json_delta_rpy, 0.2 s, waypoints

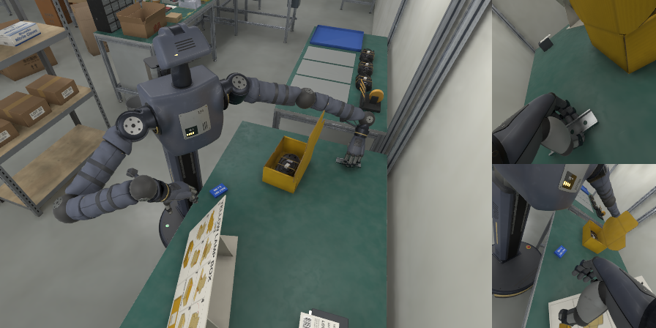R 340 -202 984, 0 0 -100, -21 98 0, 68, tips 15 5 124, 21 88 125, 4 88 125, -12 89 121, -27 87 110. L 455 621 815, -7 -5 -100, -55 84 -1, 26, tips 16 -26 124, 21 -67 126, 4 -67 125, -13 -66 121, -28 -62 109. Base. Camera 932 -368 1797, -55 42 -72, 59 81 2

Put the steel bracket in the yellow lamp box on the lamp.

{"right": {"position": {"x": 0.4, "y": 0.8, "z": 0.0}, "thumb": {"thumb_x": 0.1, "thumb_y": -0.3, "thumb_z": 0.0}, "index": {"index_x": 0.0, "index_y": 0.2, "index_z": 0.0}, "middle": {"middle_x": 0.0, "middle_y": 0.2, "middle_z": 0.0}, "ring": {"ring_x": 0.0, "ring_y": 0.2, "ring_z": 0.0}, "little": {"little_x": -0.8, "little_y": 3.6, "little_z": -1.5}}, "left": {"position": {"x": -0.4, "y": 2.1, "z": 2.8}, "rotation": {"roll": 0.2, "pitch": 0.4, "yaw": 0.1}, "grip": 0.12, "thumb": {"thumb_x": 2.4, "thumb_y": -30.7, "thumb_z": -11.3}, "index": {"index_x": -0.5, "index_y": 19.2, "index_z": -6.0}, "middle": {"middle_x": 0.4, "middle_y": 9.1, "middle_z": -2.8}, "ring": {"ring_x": 0.3, "ring_y": 3.1, "ring_z": -0.7}, "little": {"little_x": 0.1, "little_y": -0.7, "little_z": 0.0}}}
